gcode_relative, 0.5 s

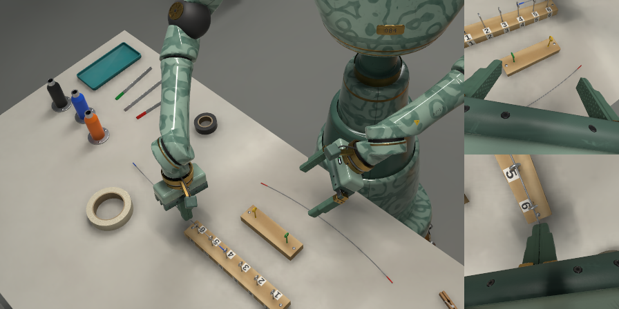R 479 -452 65, 13 -1 -99, 66 -75 10, 0. L 448 -168 135, 14 -71 -69, -98 -18 -1, 110. Camera 1179 -151 1243, -59 -14 -80, -10 99 -10

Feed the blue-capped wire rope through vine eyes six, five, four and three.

T1 G91 G1 X7.3 Y9.0 Z-0.5 A0.0 B0.0 C0.0 S28.0
